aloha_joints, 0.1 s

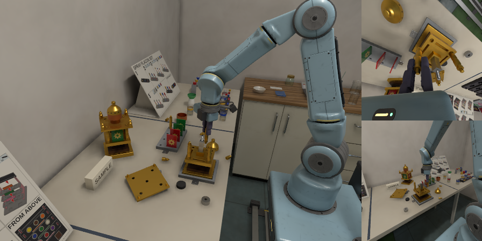R joints 24 14 18 123 -21 51 -58, 439 -56 143, 0 -1 -100, -70 72 0, 12. Torso joints 508. Base. Camera 347 724 590, 22 -86 -46, -96 -26 3
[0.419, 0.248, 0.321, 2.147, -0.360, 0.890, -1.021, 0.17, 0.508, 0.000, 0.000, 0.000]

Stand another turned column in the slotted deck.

[0.398, 0.203, 0.333, 2.230, -0.336, 0.850, -0.978, 0.00, 0.508, 0.000, 0.000, 0.000]
